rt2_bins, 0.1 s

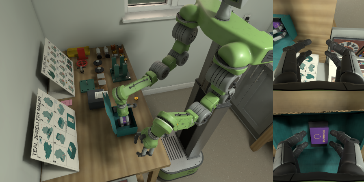R 505 10 896, -5 0 -100, 2 100 0, 65, tips 18 -40 147, 18 40 146, -18 40 146, -18 -40 146. L 482 294 1050, 30 -14 -94, 5 99 -13, 39, tips 18 27 147, 18 -27 146, -18 -28 147, -18 27 146. Base. Camera 644 689 1893, -21 -66 -72, -96 27 4

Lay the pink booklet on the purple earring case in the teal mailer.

0 128 128 141 128 128 128 123 128 128 128 128 128 128 128 128 128 128 128 128 128 128 128 128 128 128 177 128 128 128 128 128 128 128 128 128 128 128 128 128 128 128
